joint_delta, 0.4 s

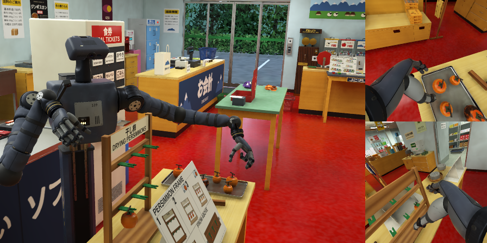R joints 45 26 -15 143 31 -109 92, 482 -132 382, 44 65 -62, 86 -51 8, 96, tips 15 -12 123, 21 106 124, 4 106 125, -13 107 122, -28 104 102. L joints -30 64 42 70 97 -63 10, 388 662 111, 22 -58 -78, -78 -58 22, 70, tips 15 -4 124, 24 -89 126, 6 -90 125, -10 -40 65, -21 -39 59. Torso joints 687. Base. Camera 1726 -491 771, -82 50 -25, 51 86 3

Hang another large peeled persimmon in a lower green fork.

L503496480517492513506501t500500500i500500500m500499500r500500500l500500499
